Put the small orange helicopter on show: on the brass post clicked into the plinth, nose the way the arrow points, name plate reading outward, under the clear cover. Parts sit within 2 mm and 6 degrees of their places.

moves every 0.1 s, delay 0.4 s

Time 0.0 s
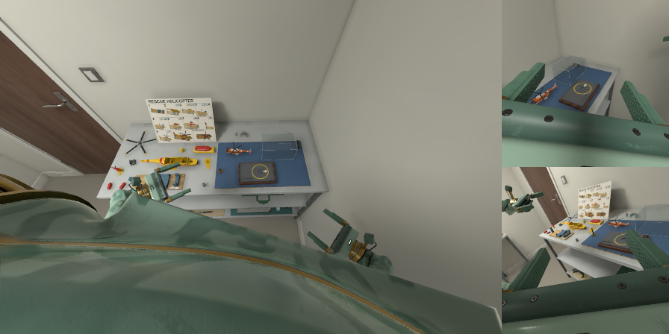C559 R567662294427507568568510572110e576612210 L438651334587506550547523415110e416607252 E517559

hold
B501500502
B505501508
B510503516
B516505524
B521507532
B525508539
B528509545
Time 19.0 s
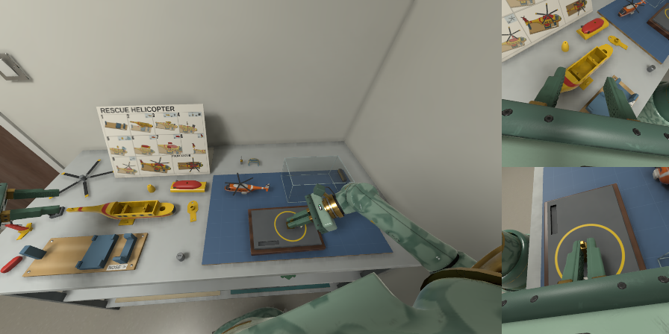C546 R535630318421561494492499600007e617594260 L374598317564557552563500422056e376569227 E481546

R501505499
R504501500
R507490501
R517484500
R524480502501499500500e515483498
R525476509505497500500e513484502
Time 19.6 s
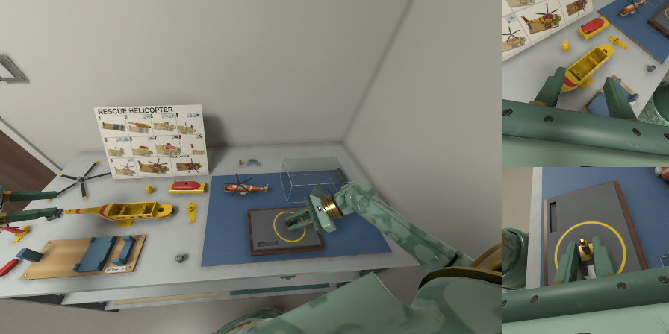C546 R535631318422562494492500600025e617594260 L373598317564557552563500423056e376569226 E481546

R520474518510494500507e510486509
R510473530517490499500e503491522
R502472540524487498508e496497532
R500470545526486496500e494497536
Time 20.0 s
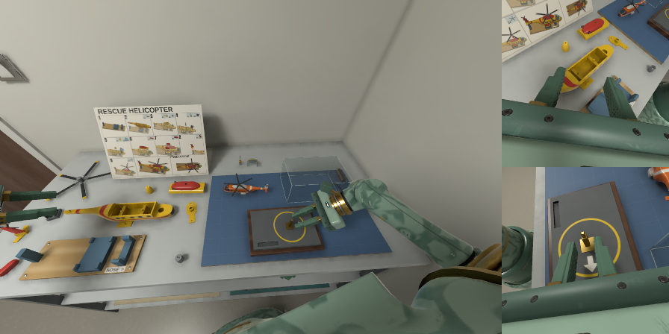C546 R541625319422563494492499600025e622589260 L373598317564557552563500423056e376569226 E481546

R502469545525487495506e494494536
R504468544524488495500e495491535
R506467542522490494507e495488533
R510467542519492492500e495485532
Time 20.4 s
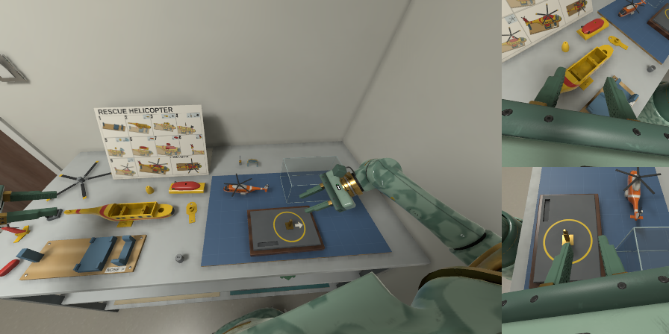C546 R546616328423564498481481596038e623586268 L373598317564557552563500423056e376569226 E481546

R514468541517494491507e495482531
R518470541515496490500e495481529
R522471541512498489509e495479527
R528476539508501488500e495478525
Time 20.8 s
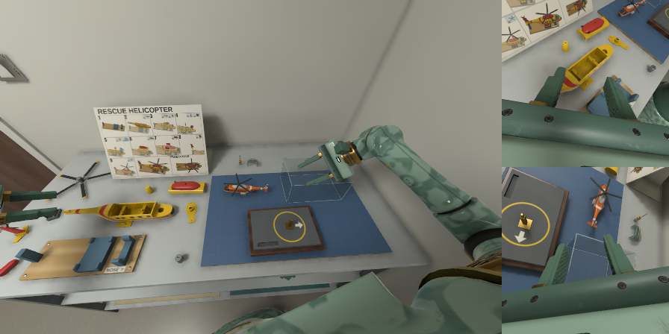C546 R547600349428569509460448576051e621581283 L373598317563557552563500423056e376569226 E481546

R534483537504505488510e495479522
R541495533498510488500e496482517
R546507528494514488506e496485513
R547521519490518488500e498491507
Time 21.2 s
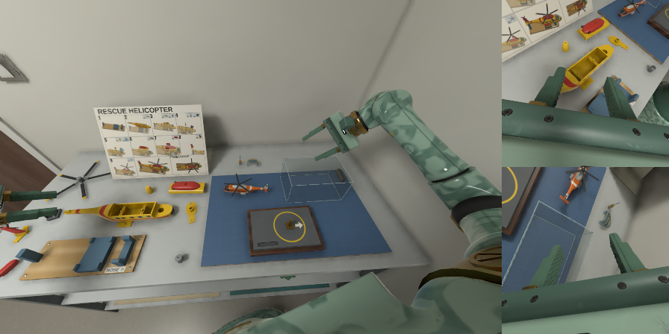C546 R554587366438576519446441560067e619573296 L373598317563557552563500423056e376569226 E481546

R545531510487520489500
R541539503486521491500
R537542498486521492500
R535546494486521492500
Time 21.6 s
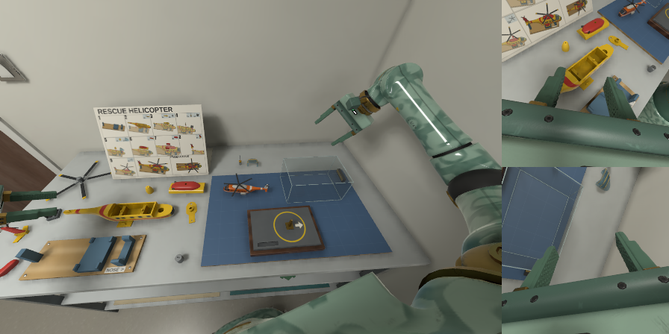C546 R571584381455586525444451567083e617565303 L373598317563557552563500423056e376569226 E481546

R532546491487520492500
R529547489488520492500
R527546487488519492500
R522538489490516494500
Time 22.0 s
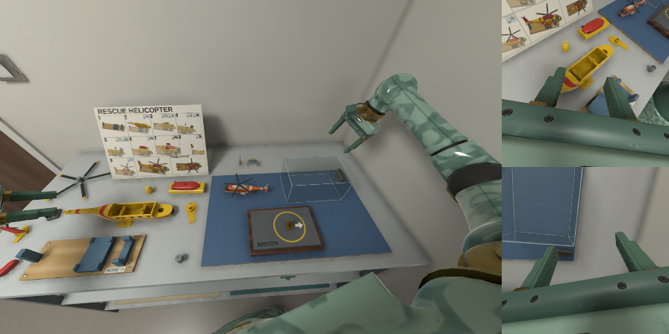C546 R586597383471594518459470586083e616564305 L373598317564557552563500423056e376569226 E481546

R515528491493512495500
R508515495
hold
hold
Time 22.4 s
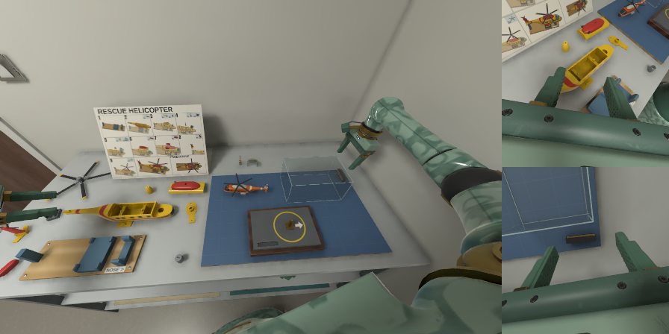C546 R601619379486599504488494599083e615567305 L373598317563557552563500423056e376569226 E481546

hold
R500500499500501500500
R500501500
R498509502500500500500
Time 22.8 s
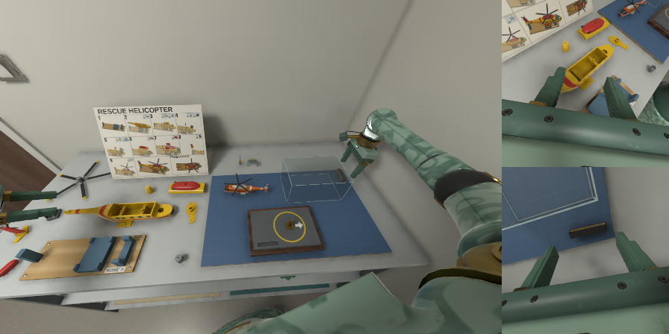C546 R605626377491600499498501600083e613569305 L373598317563557552563500423056e376569226 E481546

R495518504500499501500
R495522503
R497521501
R499517499501500500500
